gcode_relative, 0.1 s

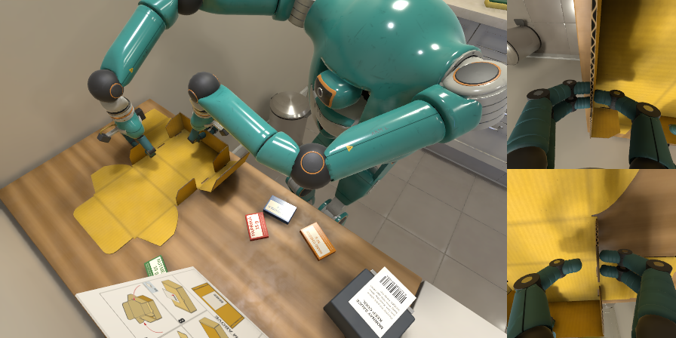R 608 -270 39, -7 -2 -100, 23 -97 0, 23, tips 0 -21 130, 12 18 131, -12 18 131. L 431 -217 47, -5 -32 -95, 97 22 -13, 0, tips 0 10 128, 12 -5 130, -12 -5 130. Base. Camera 645 347 655, -34 -49 -80, -83 56 1

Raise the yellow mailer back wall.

T1 G91 G1 X1.1 Y-1.1 Z-0.4 A0.0 B0.0 C0.0 S15.6
T1 M100 (index) 0.0 -1.5 -0.2
T1 M100 (middle) 0.0 -1.5 -0.1
